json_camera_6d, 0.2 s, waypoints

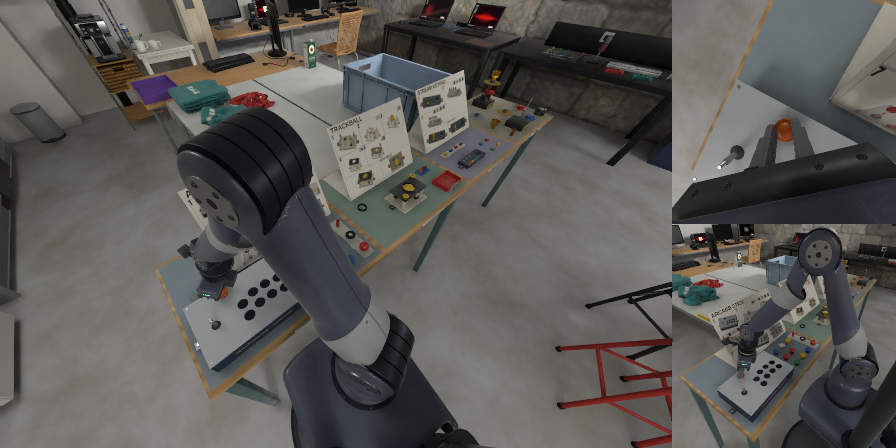R -327 185 668, -31 59 74, 9 -76 64, 23. Camera 711, 0 -64 -77
{"arm": {"position": [-0.327, 0.185, 0.668], "rotation": [-0.947, -0.264, -0.180, 0.090, -0.760, 0.644], "gripper": 0.023}}

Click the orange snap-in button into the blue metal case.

{"arm": {"position": [-0.327, 0.188, 0.672], "rotation": [-0.947, -0.264, -0.181, 0.089, -0.760, 0.644], "gripper": 0.016}}
